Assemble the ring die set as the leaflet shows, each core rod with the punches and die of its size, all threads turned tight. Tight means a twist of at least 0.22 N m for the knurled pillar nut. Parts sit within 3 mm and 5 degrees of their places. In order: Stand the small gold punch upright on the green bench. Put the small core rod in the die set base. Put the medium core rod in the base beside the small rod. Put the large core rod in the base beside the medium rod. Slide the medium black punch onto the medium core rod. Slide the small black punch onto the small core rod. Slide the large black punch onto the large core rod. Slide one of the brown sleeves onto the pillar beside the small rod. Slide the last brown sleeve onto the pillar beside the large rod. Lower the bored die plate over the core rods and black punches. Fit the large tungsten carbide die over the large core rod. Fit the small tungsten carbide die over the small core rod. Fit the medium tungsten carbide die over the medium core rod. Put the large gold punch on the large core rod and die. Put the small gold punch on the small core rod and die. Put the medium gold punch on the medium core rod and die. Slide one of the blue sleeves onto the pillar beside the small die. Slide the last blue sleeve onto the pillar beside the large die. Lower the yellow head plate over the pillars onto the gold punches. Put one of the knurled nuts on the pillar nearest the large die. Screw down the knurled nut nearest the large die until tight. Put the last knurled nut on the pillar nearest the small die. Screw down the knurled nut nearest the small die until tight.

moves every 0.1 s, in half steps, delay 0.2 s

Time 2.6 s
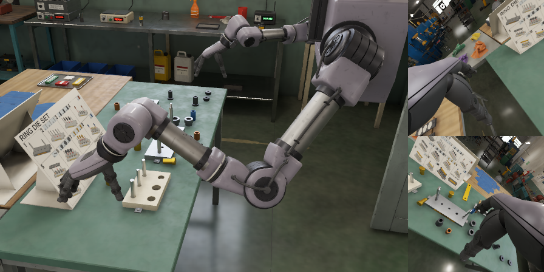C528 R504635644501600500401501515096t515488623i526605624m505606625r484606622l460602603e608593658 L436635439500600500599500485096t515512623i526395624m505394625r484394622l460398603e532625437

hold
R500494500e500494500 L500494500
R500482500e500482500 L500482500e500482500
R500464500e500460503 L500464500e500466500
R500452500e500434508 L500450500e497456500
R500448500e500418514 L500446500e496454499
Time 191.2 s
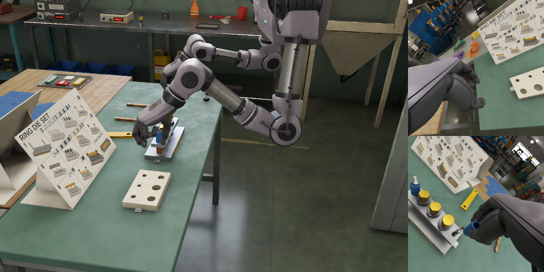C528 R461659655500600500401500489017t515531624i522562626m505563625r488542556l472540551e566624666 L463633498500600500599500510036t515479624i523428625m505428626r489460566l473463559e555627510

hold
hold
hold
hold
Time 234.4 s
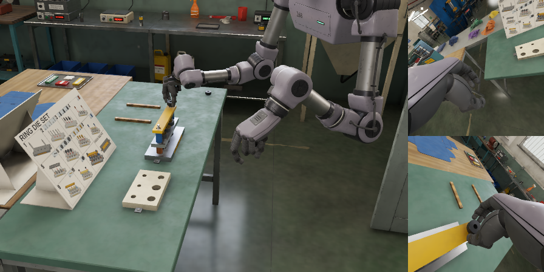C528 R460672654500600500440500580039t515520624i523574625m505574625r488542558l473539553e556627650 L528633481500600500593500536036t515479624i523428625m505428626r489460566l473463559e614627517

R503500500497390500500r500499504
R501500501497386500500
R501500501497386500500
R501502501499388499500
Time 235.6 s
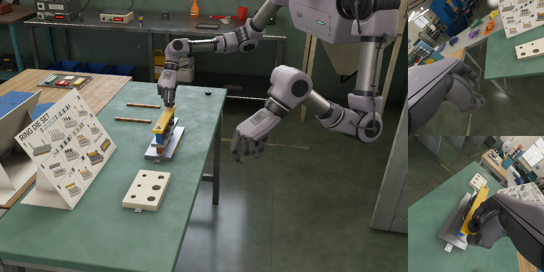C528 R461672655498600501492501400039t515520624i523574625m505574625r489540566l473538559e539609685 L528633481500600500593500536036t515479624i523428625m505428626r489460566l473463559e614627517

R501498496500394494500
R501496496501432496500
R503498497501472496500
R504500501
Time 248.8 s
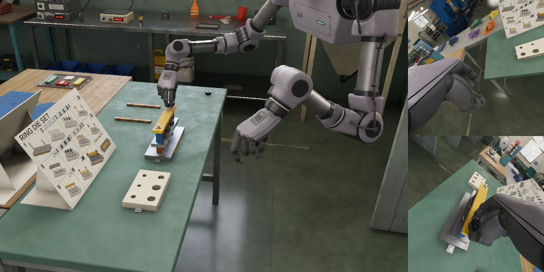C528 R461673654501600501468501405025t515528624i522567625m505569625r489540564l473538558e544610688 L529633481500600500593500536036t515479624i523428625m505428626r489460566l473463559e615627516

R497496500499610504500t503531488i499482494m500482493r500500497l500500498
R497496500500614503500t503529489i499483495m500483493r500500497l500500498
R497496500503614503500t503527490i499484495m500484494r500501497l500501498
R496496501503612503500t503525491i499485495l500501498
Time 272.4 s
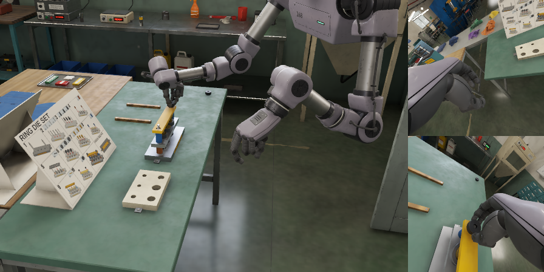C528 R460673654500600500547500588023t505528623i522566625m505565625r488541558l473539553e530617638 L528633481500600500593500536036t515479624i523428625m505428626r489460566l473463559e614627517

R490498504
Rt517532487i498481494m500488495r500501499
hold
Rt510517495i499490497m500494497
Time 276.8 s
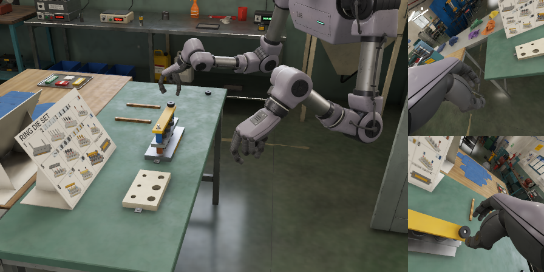C528 R461660654500600500408500539051t515514625i523580625m505580626r489540566l473538560e562625665 L528633481500600500593500536036t515479624i523428625m505428626r489460566l473463559e614627517

B501479473
B501465454
B501456442
B501452438
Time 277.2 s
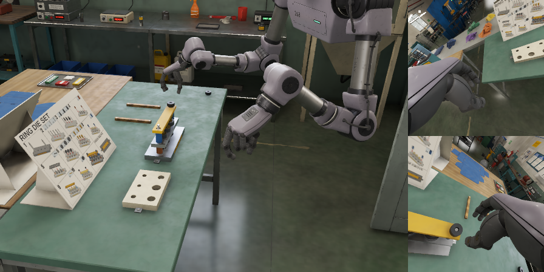C528 R461660660500600500409500542051t515514625i523580625m505580626r489540566l473538560e563625669 L524633486500600500594500533036t515479624i523428625m505428626r489460566l473463559e610627519

B500454440
B500463452
R503502497 B501477469
hold
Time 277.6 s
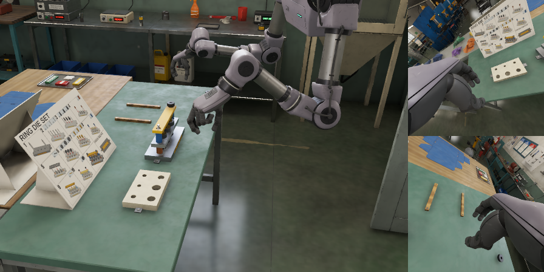C528 R469659707500600500419500559051t515514625i523580625m505580626r489540566l473538560e570625693 L497633524500600500599500515036t515479624i523428625m505428626r489460566l473463559e591627537

hold
hold
hold
hold
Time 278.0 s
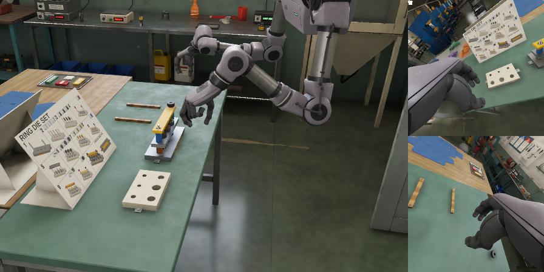C528 R472660715500600499421500562051t515514625i523580625m505580626r489540566l473538560e573625701 L494633530500600500599500511036t515479624i523428625m505428626r489460566l473463559e585627543

hold
R515500527500502500500
R530500557500504500500
R544510580500508500500
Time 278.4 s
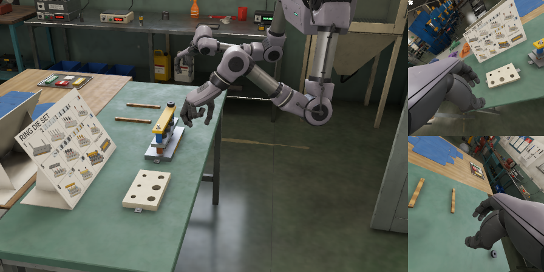C528 R472660715500600500421500562051t515514625i523580625m505580626r489540566l473538560e573625700 L494633530500600500599500511036t515479624i523428625m505428626r489460566l473463559e586627543

R546524586500510500500
R546536586500512500500
R546540586500512500500
R548546587500512500500
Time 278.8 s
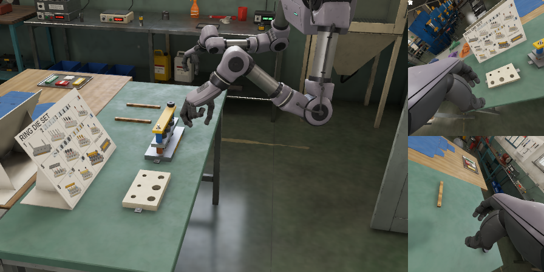C528 R481663731500600500425500566051t515514625i523580625m505580626r489540566l473538560e581618717 L494633531500600500599500511036t515479624i523428625m505428626r489460566l473463559e586627543

R548550587500510500500
R545554584500512500500
R542556579500512500500
R540564573500512500500
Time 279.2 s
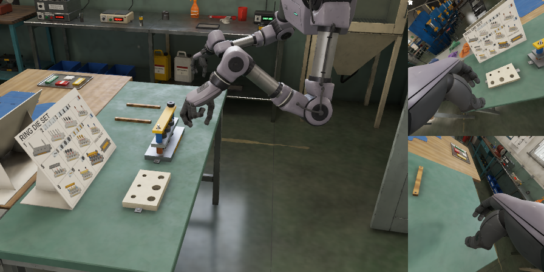C528 R491673749500600500431500572051t515514625i523580625m505580626r489540566l473538560e588608730 L494633531500600500599500511036t515479624i523428625m505428626r489460566l473463559e586627543

R538570569500512500500
R533572554501510501500
R523570541501508501500
R514564526501506501500
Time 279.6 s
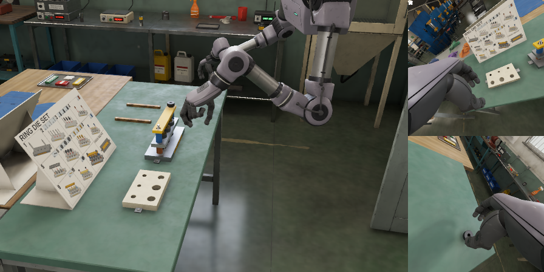C528 R499686764500600499438501578051t515514625i523580625m505580626r489540566l473538560e589606732 L494633531500600500599500511036t515479624i523428625m505428626r489460566l473463559e586627543

R505550511
R503528503501502499500
R500510500
hold
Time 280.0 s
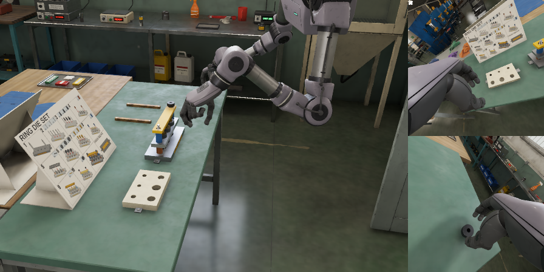C528 R502698769500600500440500580051t515514625i523580625m505580626r489540566l473538560e586611726 L494633531500600500599500511036t515479624i523428625m505428626r489460566l473463559e586627543

hold
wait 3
R501500499
hold
hold
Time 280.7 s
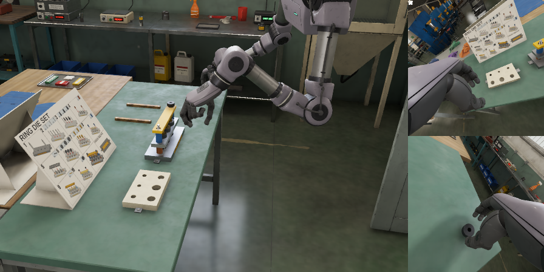C528 R501699769500600500441500581051t515514625i523580625m505580626r489540566l473538560e585612725 L494633531500600500599500511036t515479624i523428625m505428626r489460566l473463559e586627543

hold
R500520500t500503500i500498500m500498500
R501540501t500506500i500495500m500494500
R500542500
R500530500t500505500i500495500m500494500
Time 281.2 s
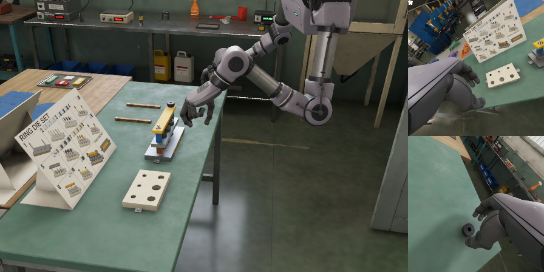C528 R502699769500600500441500581051t515514625i523580625m505580626r489540566l473538560e584613724 L494633531500600500599500511036t515479624i523428625m505428626r489460566l473463559e586627543

R500516500t500505500i500495500m500494500
Ri500495500m500494500
Rt499505500i500495500m500494500
Rt499505500i500495500m500499500
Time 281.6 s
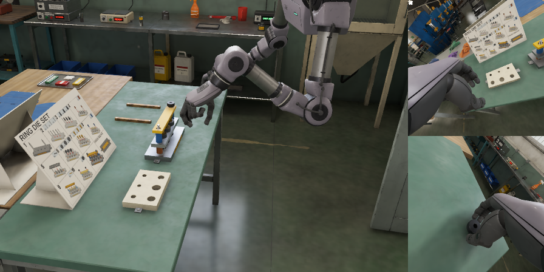C528 R502707769500600500441500581036t516521625i523573625m505572626r489540566l473538560e580616720 L494633531500600500599500511036t515479624i523428625m505428626r489460566l473463559e586627543

Rt500505500i500495500
Rt500500499i500495500m500501499
Rt501507498i500497499m500495498
Rt502519495i499492498m500489497r500500498l500500498
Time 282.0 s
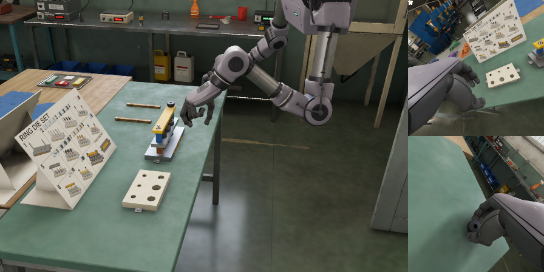C528 R502707769500600500441500581029t515525625i522568626m505569626r489540566l473538560e580616720 L494633531500600500599500511036t515479624i523428625m505428626r489460566l473463559e586627543

R500494500t502524493i499491497m500488496r500500497
R500484500i499490497l500500497
R499466499r500500497
R499448493500498500500r500500497l500500498
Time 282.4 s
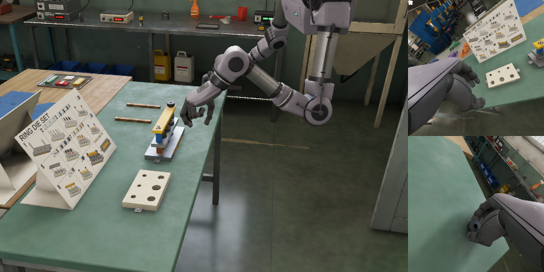C528 R502707769500600500441500581026t515526624i522567625m505567625r489540565l473538559e580616720 L494633531500600500599500511036t515479624i523428625m505428626r489460566l473463559e586627543

R495428480500494500500t502523493i499489497m500488496l500500498
R494418465499490501500t502526491i499488496m500487495r500500497l500500498
R491414447499488501500t503529490i499486496m500485494l500500498
R491420436500488500500t503530489r500501497l500501498
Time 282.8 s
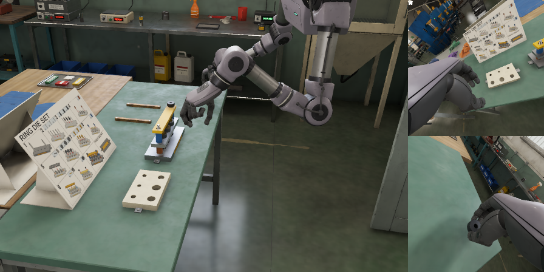C528 R502699768500600500440500580025t515527624i522567625m505567625r489540561l473538556e587611726 L494633531500600500599500511036t515479624i523428625m505428626r489460566l473463559e586627543

R489428425499490499500l500501498
R487434421499490499500l500501498
R486438416499488499500r500501499
R485440412500488500500
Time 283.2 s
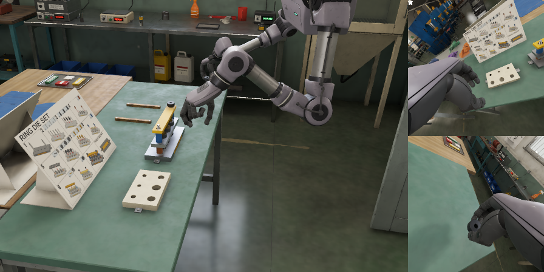C528 R500682757500600501434499575025t514527624i522566625m505568625r488541558l473538553e594604733 L494633531500600500599500511036t515479624i523428625m505428626r489460566l473463559e586627543

R485448409500488500500t504529489i499486495r500501499l500501499
R485454409499488501500
R485458406497488500500
R486464411499490499500
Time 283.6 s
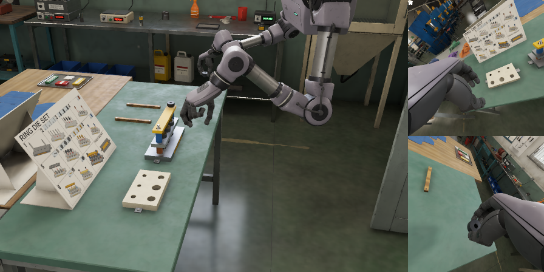C528 R497668737500600501427500569025t514527624i522566625m505568625r488542556l472539551e596607729 L494633531500600500599500511036t515479624i523428625m505428626r489460566l473463559e586627543

R486480419500492500500
R488494436500494500500
R495500463
hold
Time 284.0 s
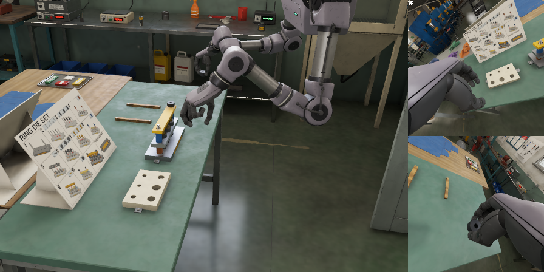C528 R494661719500600500423500563025t515527624i522567625m505568625r488542556l472540551e595618713 L494633531500600500599500511036t515479624i523428625m505428626r489460566l473463559e586627543

hold
hold
hold
hold
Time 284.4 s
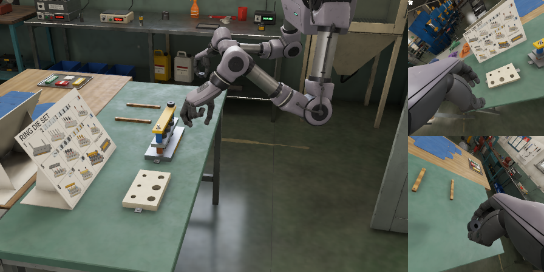C528 R493661714500600500422500562025t515527624i522567625m505568625r488542556l472540551e595621706 L494633531500600500599500511036t515479624i523428625m505428626r489460566l473463559e586627543

B501503504
B504508514
Rm500484493r500501500 B509517528
B514526543
B518534556
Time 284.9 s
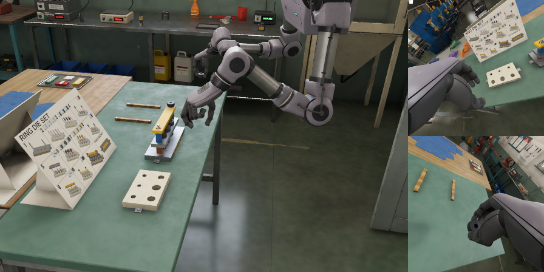C528 R492661712500600500421500561025t515527624i522567625m505568625r488542556l472540551e593621705 L495633528500600500599500513036t515479624i523428625m505428626r489460566l473463559e587627541

B520540565
B522545573
B522547576
B522546575
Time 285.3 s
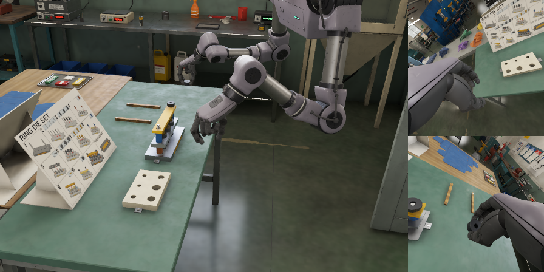C528 R474661681500600500413500548025t515527624i522566625m505567625r488543556l472540551e575621690 L504633501500600500596500527036t515479624i523428625m505428626r489460566l473463559e594627527

B521544573
B519540566
B516534556
B513526543
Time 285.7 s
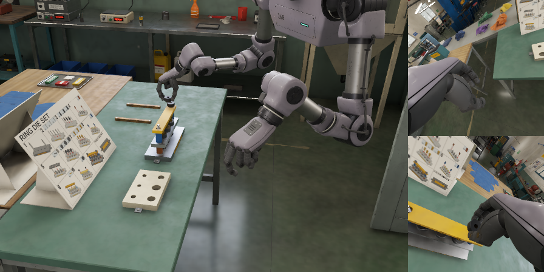C528 R458661633500600500404500529025t515527624i522566625m505567625r488543556l472540551e555622664 L526633463500600500588500547036t515479624i523428625m505428626r489460566l473463559e607627509

B509517529
B505508514
hold
hold
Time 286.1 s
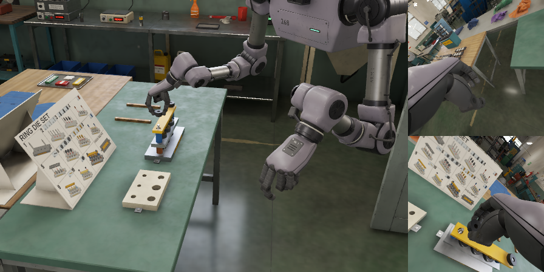C528 R453661603500600500401500516025t515527624i522566625m505567625r488543556l472540551e545622646 L544633443500600500581500559036t515479624i523428625m505428626r489460566l473463559e618626500

hold
hold
hold
hold
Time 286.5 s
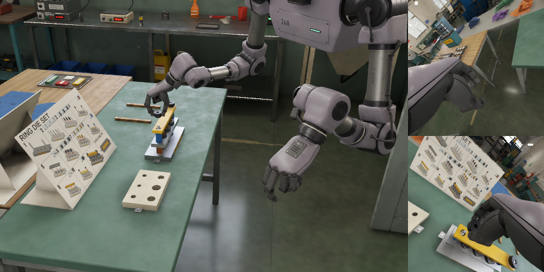C528 R453661602500600500401500515025t515527624i522566625m505567625r488543556l472540551e545621645 L544633443500600500581500559036t515479624i523428625m505428626r489460566l473463559e618627499

R499520501
R497536500
R499530499
R499510499
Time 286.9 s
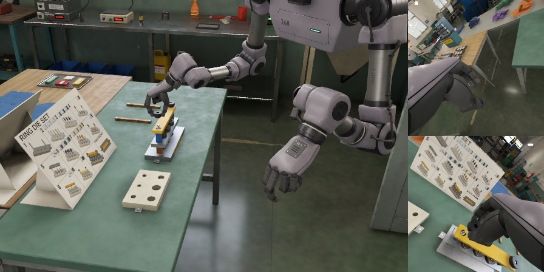C528 R453662602500600500401500515025t515527624i522566625m505567625r488543556l472540551e545622645 L544633443500600500581500559036t515479624i523428625m505428626r489460566l473463559e618627499

hold
hold
hold
hold
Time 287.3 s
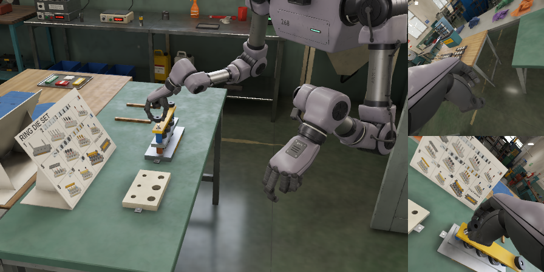C528 R452666602500600500401500515025t515527624i522566625m505567625r488543556l472540551e546622643 L544633443500600500581500559036t515479624i523428625m505428626r489460566l473463559e618627499

hold
R500498503
hold
hold
R500500500
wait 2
R501508499504500501500
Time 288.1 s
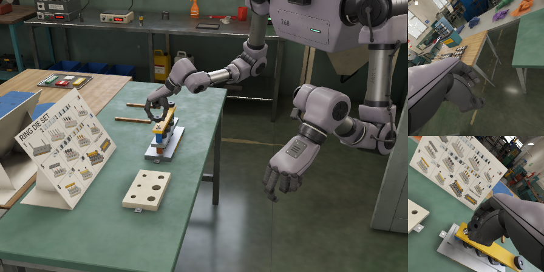C528 R452666602500600500401500515025t515527624i522566625m505567625r488543556l472540551e546622644 L544633443500600500581500559036t515479624i523428625m505428626r489460566l473463559e618627499

R501516496507500502500
R501520496507500502500
R501518499
R500518500
R500518500
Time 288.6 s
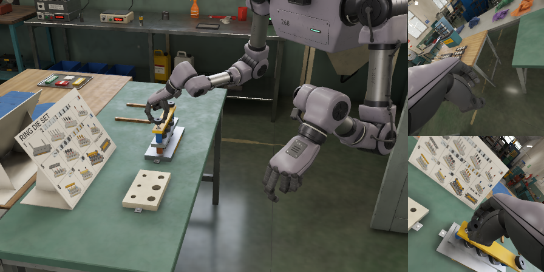C528 R453668602499600503401499515025t515527624i522566625m505567625r488543556l472540551e547623640 L544633443500600500581500559036t515479624i523428625m505428626r489460566l473463559e618627499

hold
R500504500
hold
hold
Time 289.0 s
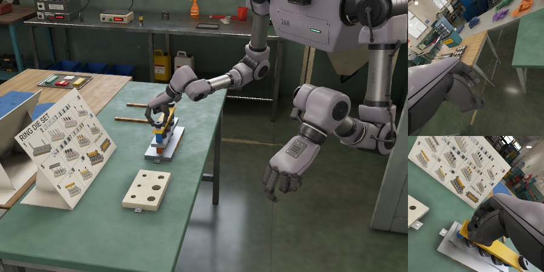C528 R453672602499600504401498515025t515527624i522566625m505567625r488543556l472540551e548624639 L544633443500600500581500559036t515479624i523428625m505428626r489460566l473463559e618627499

R500500503496506499500t504531488i499485495m500482492
R499498504493516498500t504533487i499484495m500481491
R497498506494546500500t504534487
R497500503497574500500
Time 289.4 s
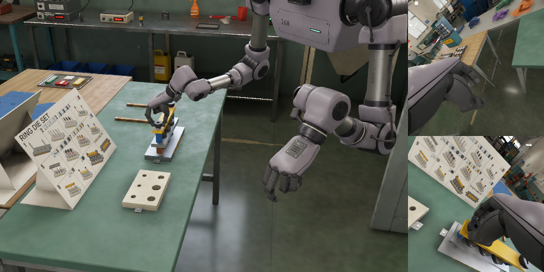C528 R453672602500600502402499518025t515527624i522566625m505567625r488543556l472540551e548624639 L544633443500600500581500559036t515479624i523428625m505428626r489460566l473463559e618627499

R497500503500588500500
R497498503501594501500
R499500501501594501500
R497500503501594501500
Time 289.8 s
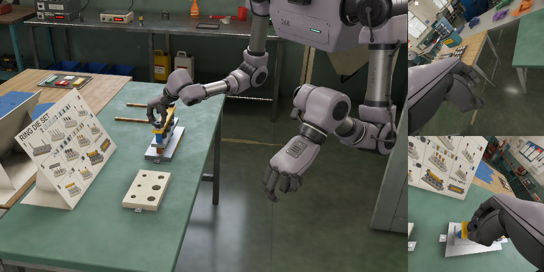C528 R452672602500600499423501564024t515526624i522566625m505566624r488543556l472540551e545627628 L544633443500600500581500559036t515479624i523428625m505428626r489460566l473463559e618627499

R497500503500592500500
R497500503501588499500
R499500501501556499500
R499500501501522499500
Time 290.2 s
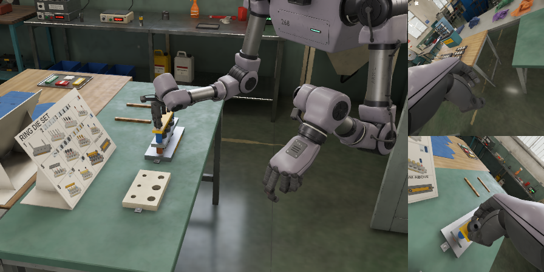C528 R452672602499600499471501596024t514526624i522565625m505566624r488543556l472540551e534628614 L544633443500600500581500559036t515479624i523428625m505428626r489460566l473463559e618627500

hold
hold
R500500503500494500500t504527491i499489497m500486495
R500498503500482500500t501509498i500496499m500495498
